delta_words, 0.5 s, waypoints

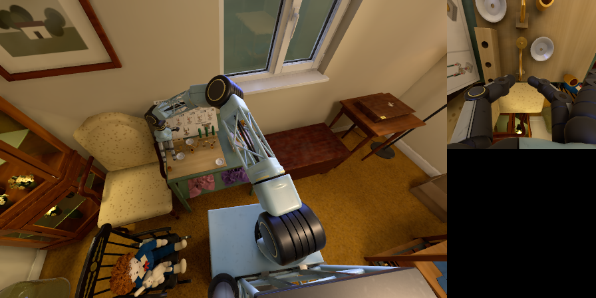R -373 874 647, 2 100 -4, 25 -4 -97, 23, tips 0 -24 176, 30 125 157, 0 23 178, -30 124 157. Base. Head -7 54. Camera 1741, 0 81 58, 100 0 0

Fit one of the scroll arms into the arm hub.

R down 17 tipaway 0 open 1t500500500i500500500m500499500r500500500
